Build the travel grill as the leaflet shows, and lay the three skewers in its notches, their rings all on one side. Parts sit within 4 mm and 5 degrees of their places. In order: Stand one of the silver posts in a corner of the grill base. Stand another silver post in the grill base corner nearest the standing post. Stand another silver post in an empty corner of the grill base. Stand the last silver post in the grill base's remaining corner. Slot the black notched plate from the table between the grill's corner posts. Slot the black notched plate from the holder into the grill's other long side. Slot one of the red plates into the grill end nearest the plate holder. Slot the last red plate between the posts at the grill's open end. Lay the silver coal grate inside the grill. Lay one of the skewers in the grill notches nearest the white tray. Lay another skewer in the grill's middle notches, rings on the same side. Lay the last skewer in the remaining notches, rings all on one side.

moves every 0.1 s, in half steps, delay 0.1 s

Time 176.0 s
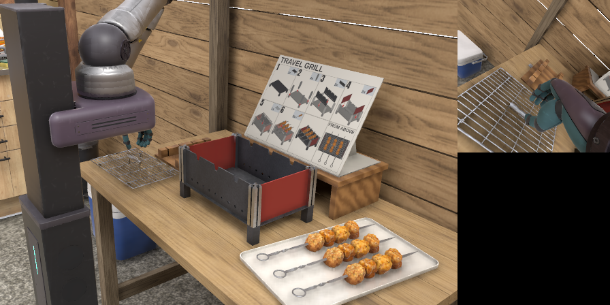C522 R420646635496600504566499575029t515524624i521569625m504569625r488569622l473571610e449517612

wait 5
R501498496
hold
hold
hold
R498524500
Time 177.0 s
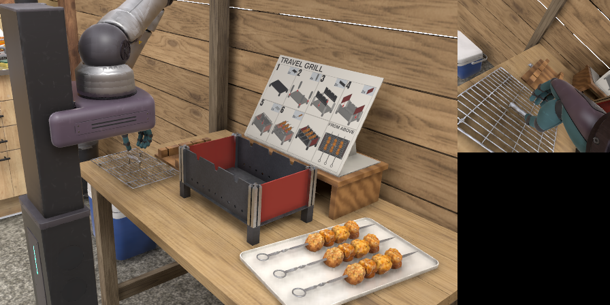C522 R420646635496600505566499575029t515524624i521569625m504569625r488569622l473571610e449518612

R496548501
R496564501
R496562499500498502500
R498550498
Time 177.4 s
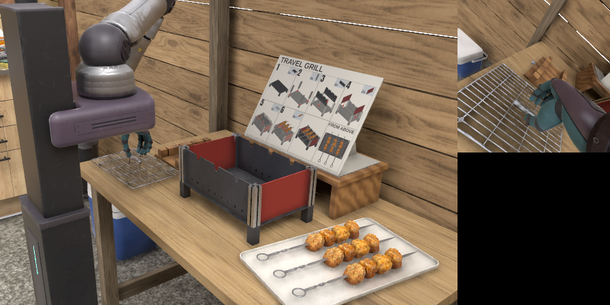C522 R420655635496600505566499575029t515524624i521569625m504569625r488569622l473571610e447527615

R501538496
R500522498
hold
hold
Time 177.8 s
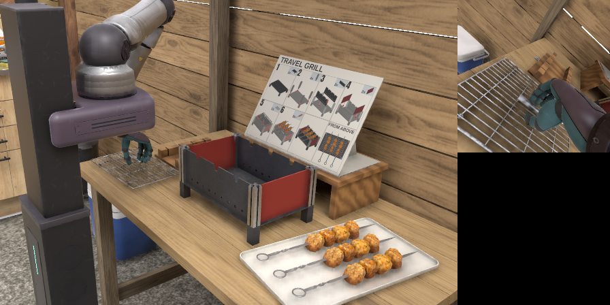C522 R420660635495600505565500576029t515524624i521569625m504569625r488569622l473571610e447531616

R500500498
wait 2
R500500498500502498500t500505500i500496500m500495500r500495500l500496500
hold
R498500498i500496500m500495500r500495500l500495500
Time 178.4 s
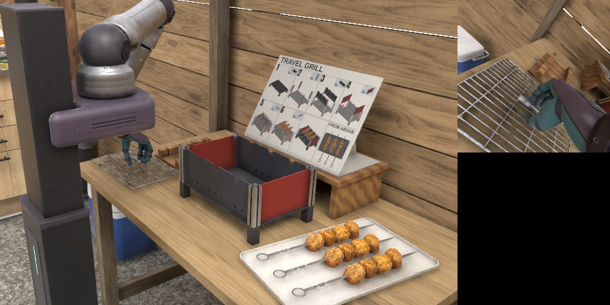C522 R420660635496600505566499575023t515528624i521566625m504565625r488566622l473568610e447532617

Rt500504500i500496500m500495500r500495500l500494500
Rt500504500i500496500m500495500r500495500l500494500
R498502498i500496500m500495500r500494500l500494500
Rt500504500i500495500m500495500r500494500l500494500
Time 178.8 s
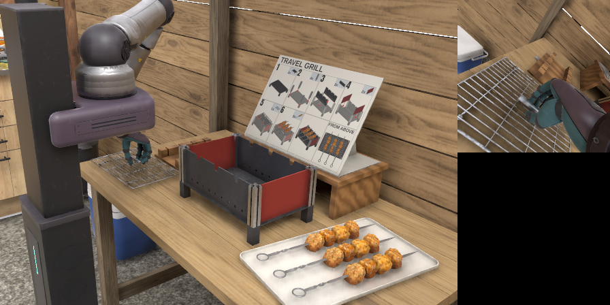C522 R420660635496600505566499575014t515532624i521562625m504560625r488561622l473562610e446532617

Rt500504500i500495500m500495500r500494500l500494500
R501500496t500504500i500495500m500495500r500494500l500494499
R501500496t500504500i500495500m500494500r500495500l500495499
Rt500504500i500495500
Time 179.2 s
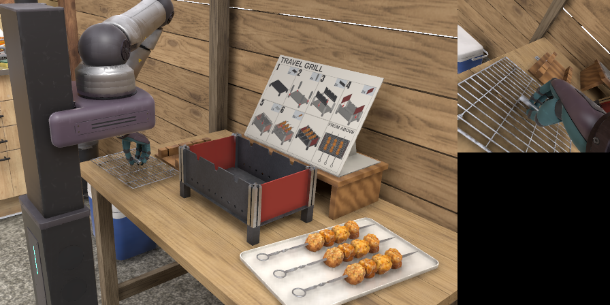C522 R420661635496600505566499575003t515536624i521556626m504553626r488553622l472554609e446532617

R500500498t500505500i500495500
Rt501513495i499493497m501497498r500496500l500497500
Rt503527487i498485493m501494496
Rt505537478i498480489m501491494
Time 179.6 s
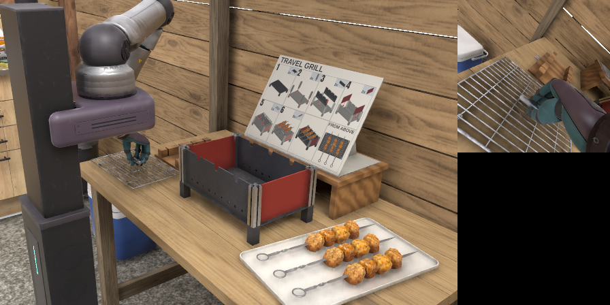C522 R420661635496600505566499575000t516541623i520554625m505549624r487549622l472551609e446533617

Rt504533481i499479489r501494497l502498499
Rt504530483i499478489m500492496r501492496l502498499
Rt503528484l502498499
R500492498r501494497
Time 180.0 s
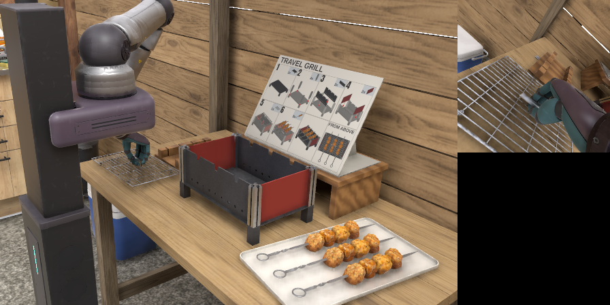C522 R420661635496600505566499575000t516544622i521553625m504546623r487546621l472550608e446533617

Rt503530483i498478489
hold
hold
Rr501497499
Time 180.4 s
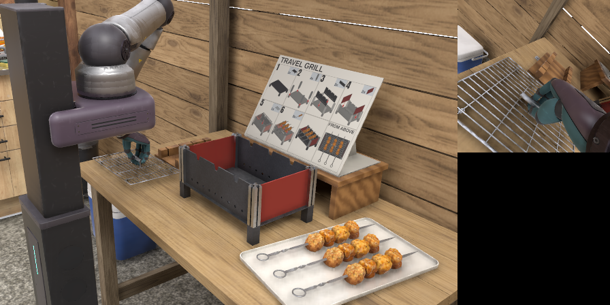C522 R420661635496600505566499575000t516545622i521553625m504545622r487545620l472549608e446532617

Rt503529484i498477489
hold
R498478498l502499500
R498446498m501495497
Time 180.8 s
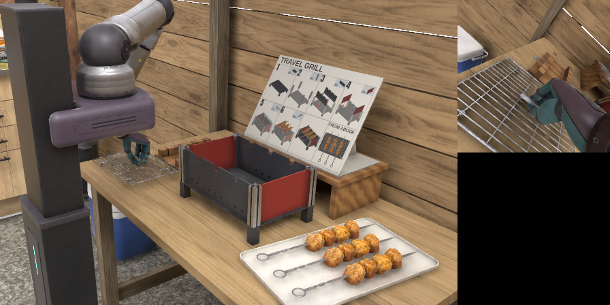C522 R420660635496600505566499575000t516544622i522553625m504545622r487545621l472550608e446532617

R501410496
R505380497502500500500i497477488
R515370496e525378449
R529376498t502529484
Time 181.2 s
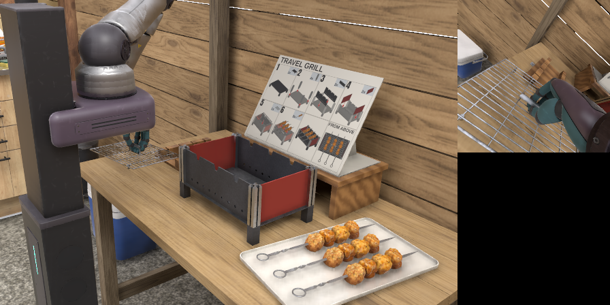C522 R420644635496600505566499575000t516545622i522553625m503544622r488545621l472549609e448516612

R545392498500500502500
R557404500l502498499
R567412499498500502500
R571416500
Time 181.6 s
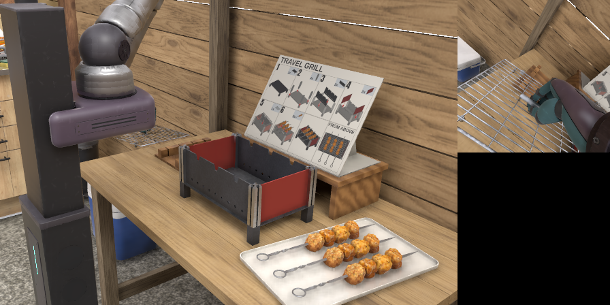C522 R429627635495600505566500575000t516545622i522553625m503544622r488545621l473549608e455498600

R575420498498500502500
R580426493i497476488
R589430486498502502500
R600434477497502504500
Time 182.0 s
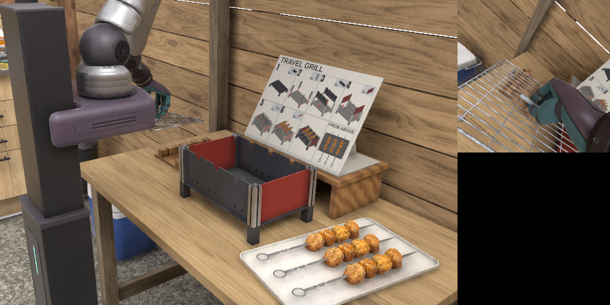C522 R442615635494600504566501575000t516545622i522553625m503544622r488544621l472548608e459485585

R610440466497502504500
R615448455497502504500
R619458443495502503500
R620470434495502505500t503529485i497476487
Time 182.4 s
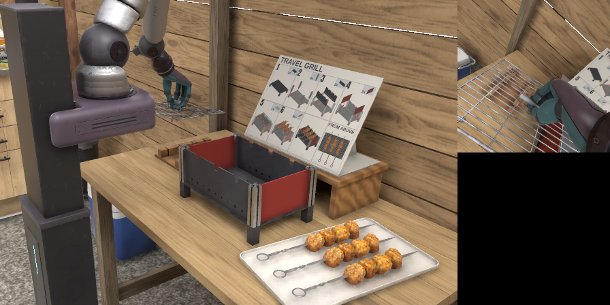C522 R460607629491600502567504574000t516545622i521553625m503544622r488544621l472548608e461475569

R621482426495502505500
R622490420495502505500r501499499l501499500e537490418
R620494415495502505500e541498423
R620496415495502505500t503529484m502495498e540502427
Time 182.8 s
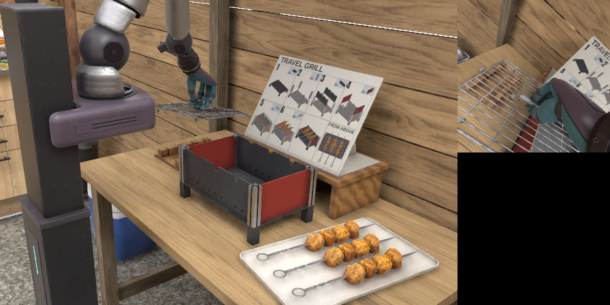C522 R480605616488599499568509573000t516545622i522552625m503544622r488545620l472548609e466472555

R617498413495502505500i497476487l502498499e536502430
R613498408495504505500m501494497
R606498403495504505500t504533480i497477488r499500500
R595498398495502505500i497476488m499494496l501500500
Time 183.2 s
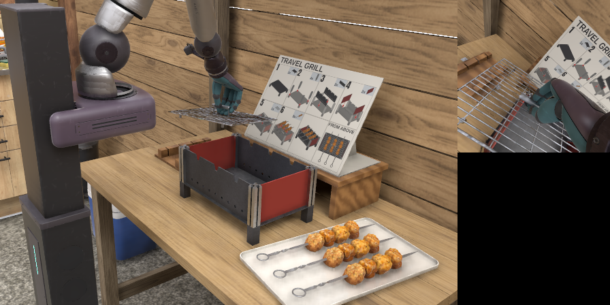C522 R497605604485599497568512572000t516545622i521552625m505543622r488545620l473547608e471473547

R581498396495502505500m501496497
R565498394495502503500t505532481i497475487r500499500
R550502398495502503500m500494497
R533508406495502503500
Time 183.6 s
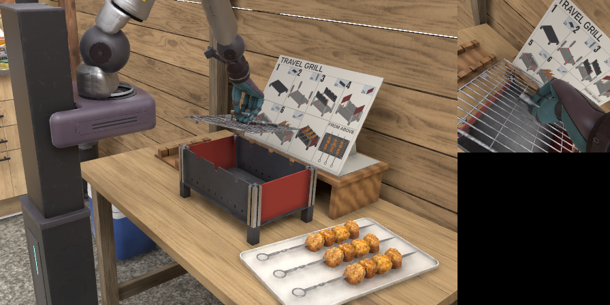C522 R510605587482598495569516571000t516545622i522553625m505543622r488545620l472547608e475474535

R519514418
R509516433498500502500m500494496r500500501
R503518448498500502500
R499518464
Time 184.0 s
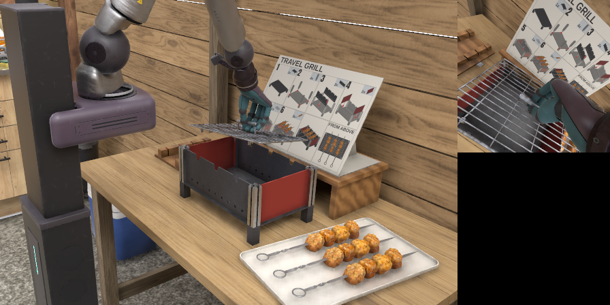C522 R513608574480598493569518570000t516545622i522553625m504543622r488544621l472547608e477475525

R497518477m501495497
R498516488r500501500
R499512494i497474487
R498506498m501494496
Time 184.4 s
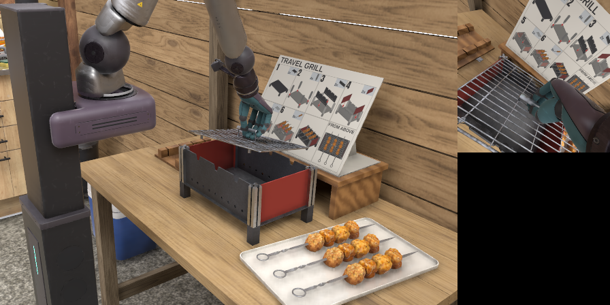C522 R513611570480598493569519570000t516545622i522553625m505543622r488545620l472547608e479478521

hold
Ri497474486
Rm501495497r500501501
Rt506533480
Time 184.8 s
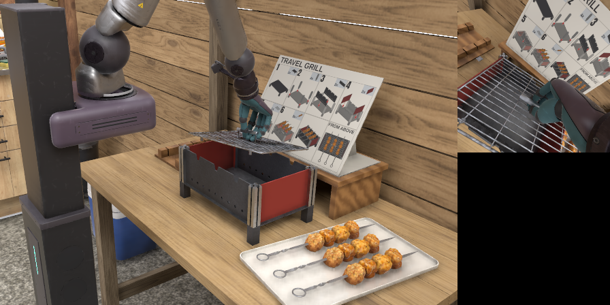C522 R513612570480598493569519570000t516545622i521553625m504542622r488545620l472547608e480479520

Rl502499500
Rm501494496
R498498500
R496500499
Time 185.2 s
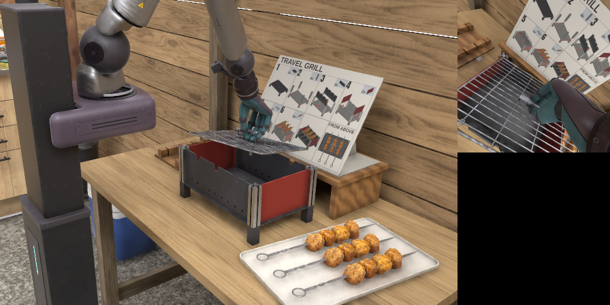C522 R513612570480598493569519570000t516545622i522553625m504542622r488545621l472547609e480479520

hold
Rm501495497
hold
hold
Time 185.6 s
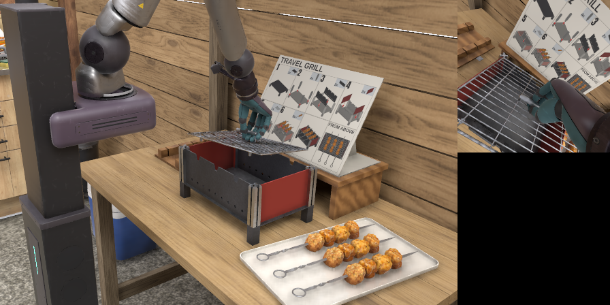C522 R513613570480598493569519570000t516545622i522553625m505543622r488545621l472547609e481479520

Rm500493495r499502501
hold
R498498500502502502500
R498500500
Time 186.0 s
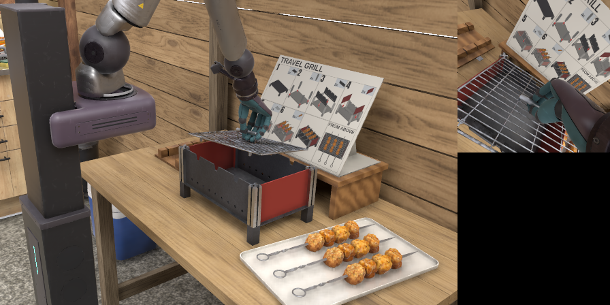C522 R513613570480598493569519570000t516545622i522553625m505542622r488545621l472547609e481479520

R498502498501506504500
R500504498503506506500
R500504498503508506500
R500504498503508506500
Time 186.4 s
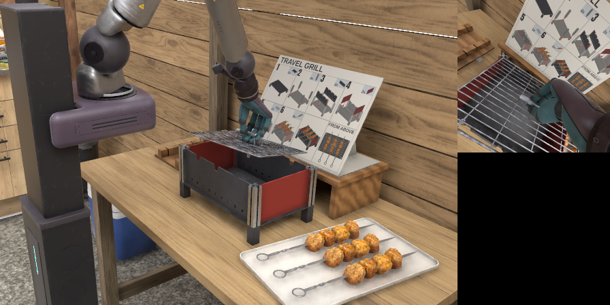C522 R513614570476597495570521568000t516545622i522553625m505542622r488545621l472547609e482480519

R498504498503508506500
R498504498503506506500
R498504498503506506500
R498502498t507533480r500503502
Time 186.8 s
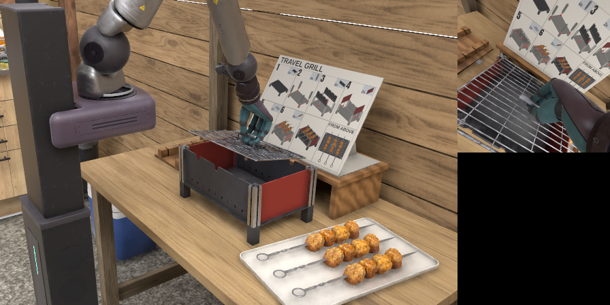C522 R513615570472596498572522566000t516545622i522553625m505542622r488545621l472547609e483482519

R498500498502504502500
hold
hold
hold
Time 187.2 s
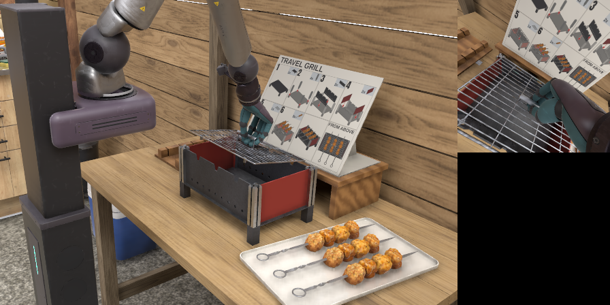C522 R513615570471596499573523564000t516545622i522553625m505542622r488546621l472547609e484482518

R498502500500500502500
R498506500
R498514500500502502500
R498520500
R498524500
